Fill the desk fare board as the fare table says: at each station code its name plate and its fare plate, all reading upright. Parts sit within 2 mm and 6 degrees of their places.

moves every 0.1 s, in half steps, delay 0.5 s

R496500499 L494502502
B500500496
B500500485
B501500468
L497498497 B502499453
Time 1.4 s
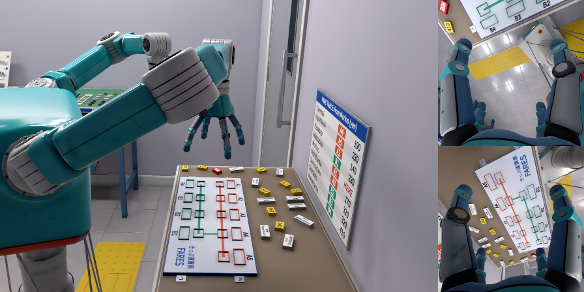C521 R498583460500600499461501592126t500427623i572500623m500572623r428500623e478531389 L453586537499600501540501408126t500573623i573500623m500427623r427500623e402541591

R497500497 B502497442
B501496434
B501493431
L494500500 B501490431
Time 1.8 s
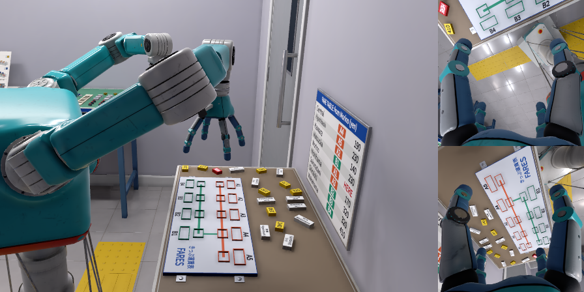C521 R498583456500600499464501593126t500427623i572500623m500572623r428500623e475531385 L456586535499600501536501407126t500573623i573500623m500427623r427500623e407541591

B500487436
B501484442
B501487450
B500486465
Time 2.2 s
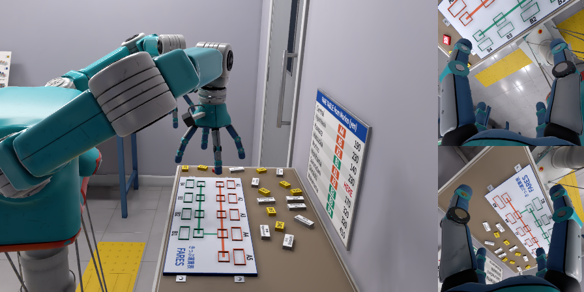C521 R493583435500600499483501599126t500427623i572500623m500572623r428500623e458532371 L468586521499600501518501402126t500573623i573500623m500427623r427500623e432541585

B499483482
R496500501 B501482488
B510482488
B525481488
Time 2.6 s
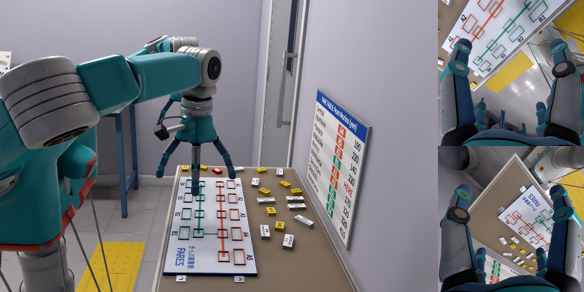C521 R488584414499600500502500600126t500427623i572500623m500572623r428500623e441533359 L479586503499600502499502400126t500573623i573500623m500427623r427500623e456542572

L502502501 B539481495
B544482498
B540483500
R471488502 B528484509
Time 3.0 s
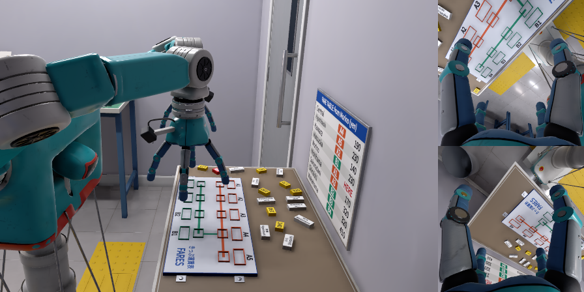C521 R485583409499600499508501600126t500427623i572500623m500572623r428500623e436533356 L481586499500600501493501400126t500573623i573500623m500427623r427500623e464542568

hold
hold
L507504502
hold
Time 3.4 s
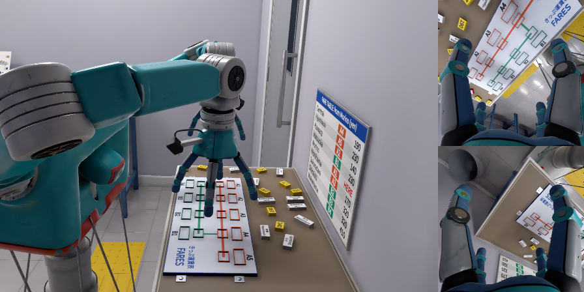C521 R504586399497600500515501599126t500427623i572500623m500572623r428500623e444532350 L506589489497600502486502401126t500573623i573500623m500427623r427500623e486542561

hold
hold
hold
hold
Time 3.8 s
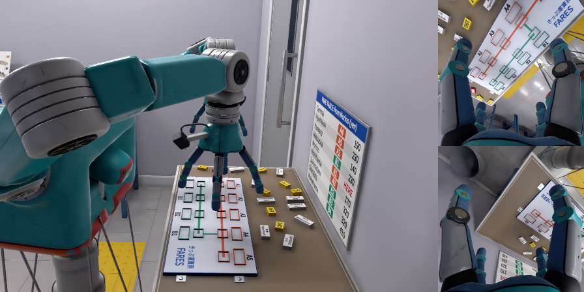C521 R503583403499600499512501599126t500427623i572500623m500572623r428500623e448532350 L503586493500600501489501401126t500573623i573500623m500427623r427500623e485541564

R500500500
hold
R494498500 L494498502 B500500500
Li505500498r495500498
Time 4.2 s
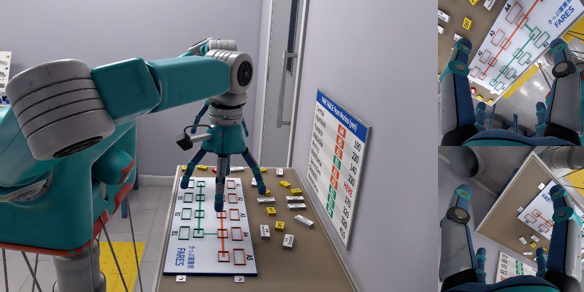C521 R502583403499600499512501599126t500427623i572500623m500572623r428500623e449532350 L502586493500600501489501401126t500573623i573500623m500427623r427500623e485541564

Li512500494r488500494
Li516500491r484500491
hold
Li511500492r489500492
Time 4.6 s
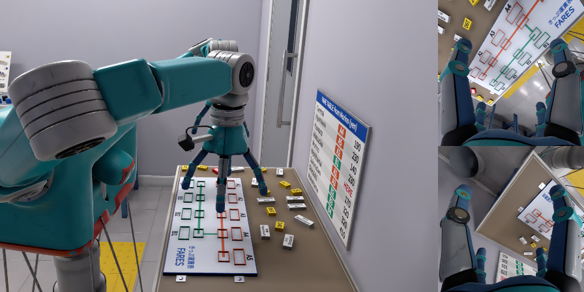C521 R502583403499600499511501599126t500427623i572500623m500572623r428500623e448532350 L502586493500600501489501401126t500573623i573500623m500427623r427500623e485541564

Li509500493r490500493
Li507500494
hold
L496500501t500494500m500506500
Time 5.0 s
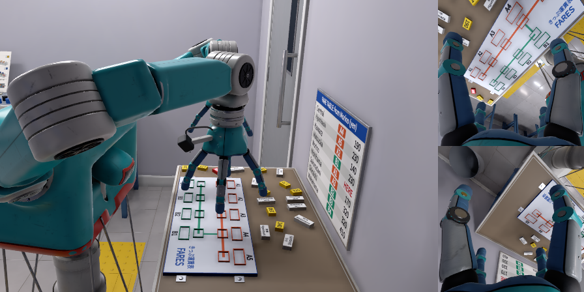C521 R503584403499600499512501599126t500427623i572500623m500572623r428500623e449532350 L502586493500600501489501401126t500573623i587500616m500427623r413500616e485541564

R493498496 L498502501498500499500t500488500m500512500
R486498488500504500500 L506510498t500488500m500512500
R475498472500508500500 L520524496498502499500t500491500m500511500
R463498453500510500500 L533542492500504500500t500494500m500511500
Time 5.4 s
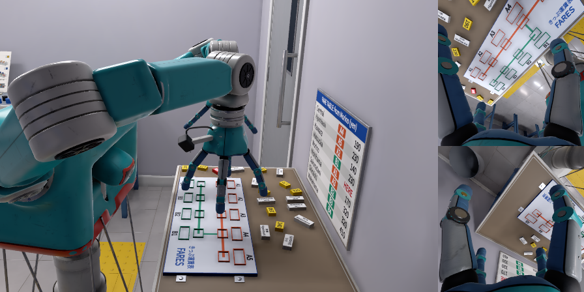C521 R503584403499600499512501599126t500427623i572500623m500572623r428500623e449532350 L502586493500600501489501401126t500573623i595500609m500427623r405500609e485541564

R449498434500516500500 L547560490500506500500t500495500m500511500
R440498424500518500500 L557574489500506500500t500495500m500511500
R439498422500518500500 L564578489499506498500t500494500m500511500
R445498429500518500500 L564580489499506498500t500493500m500511500
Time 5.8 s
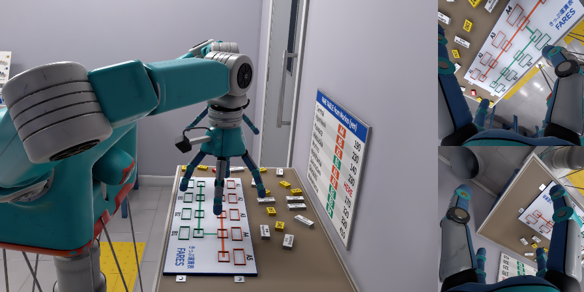C521 R500584400499600499514501599126t500427623i572500623m500572623r428500623e446532347 L505589493500600500488500401106t500559624i596500608m500441623r405500610e486543564

R457498446500514500500 L563580487500508500500t500492500m500511500
R471498465500508500500 L564580489500508500500t500492500m500511500
R485498484 L564578489499506498500t500492500m500505500
R492498494 L564578489499506498500t500491500m500505500
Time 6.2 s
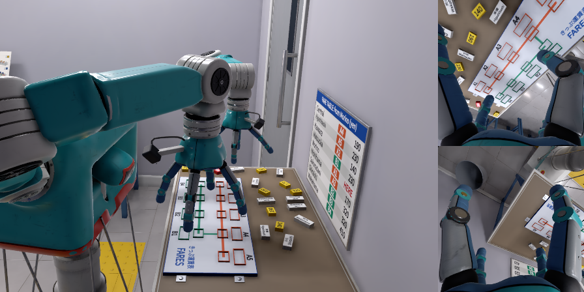C521 R489584385499600500526500596126t500427623i572500623m500572623r428500623e431536336 L517604490500600500484500401086t500553624i596500608m500454624r405500610e491552560

L562576490499506498500t500491500m500502500
L555572490499506498500t500498499i499500501m500507499r500500499
L546560492499506498500t500495499i501500500m500502499r499500499
L532544495500504500500i499500501m500504499r499500499
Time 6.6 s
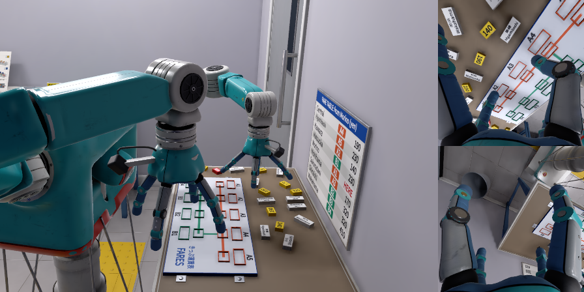C521 R483584376500600500533500594126t500427623i572500623m500572623r428500623e422539331 L532622488500600500479500402065t500543624i596500608m500465624r405500610e496563554

L516522497t500499500i501500500m500499500r497500497
L504508499t500499500m500501500
Lt500498500m500498500
Lr498500498
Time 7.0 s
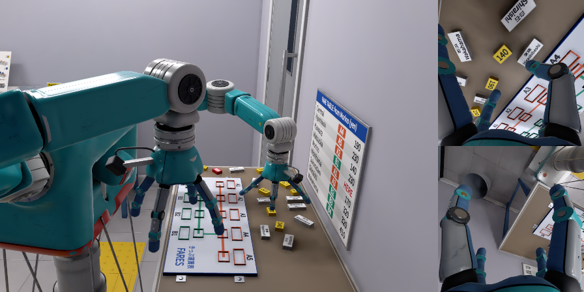C521 R483584376500600500533500594126t500427623i572500623m500572623r428500623e422539331 L545638485500600500474500403053t500536623i596500608m500470623r406500611e498573544

hold
Lr498500498
Lr498500498
hold
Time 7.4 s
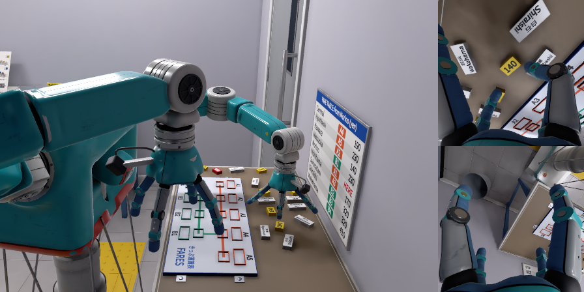C521 R483584376500600500533500594126t500427623i572500623m500572623r428500623e422539331 L548642485500600500474500404050t500533623i597500608m500470623r407500611e499575541

R494496502 L494496502r498500498
R492494502 Lr496500496
L492496502
hold
